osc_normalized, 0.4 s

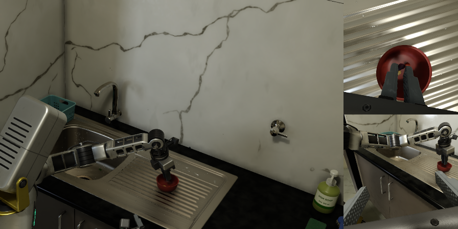R 348 -67 1080, -8 97 -22, 96 14 26, 110. L 599 397 899, 31 12 -94, 36 -93 0, 11. Camera 223 -1062 2021, 21 85 -48, 98 -19 10

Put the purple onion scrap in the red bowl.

[0.000, 0.001, 0.000, 0.000, 0.000, 0.000, -1.00, 0.005, 0.002, -0.023, 0.012, -0.007, 0.000, 0.85]
